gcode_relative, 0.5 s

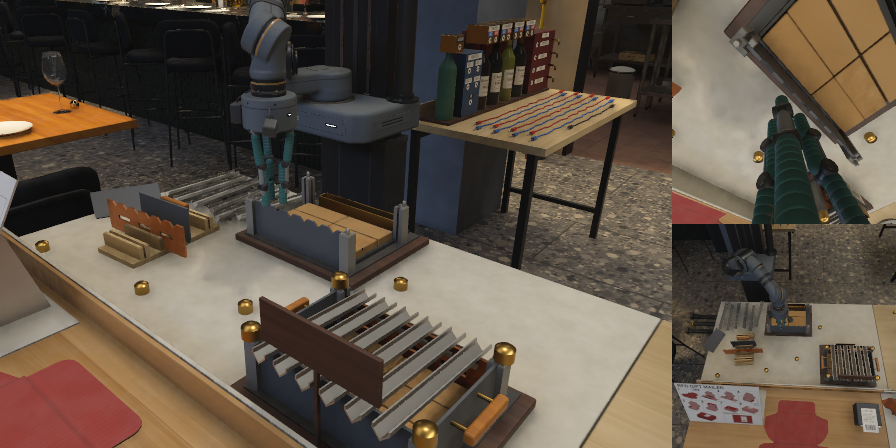R 520 287 135, 1 0 -100, -100 -3 -1, 23. Base. Camera 1200 1071 544, -67 -61 -41, -67 74 0

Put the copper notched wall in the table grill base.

G91 G1 X61.6 Y-99.7 Z10.0 A-0.2 B0.1 C1.4 S22.8
